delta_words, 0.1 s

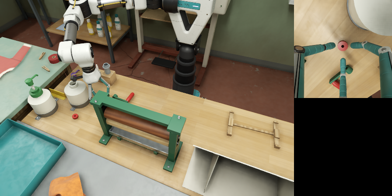R -292 783 704, 0 100 0, 22 0 97, 43, tips 0 -28 200, 24 14 200, -24 14 200. Base. Camera 830, -4 75 66, 100 5 0

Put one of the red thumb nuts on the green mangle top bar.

R left 1 down 15 near 1 open 1t500500500i500500500m500500500 B500500500
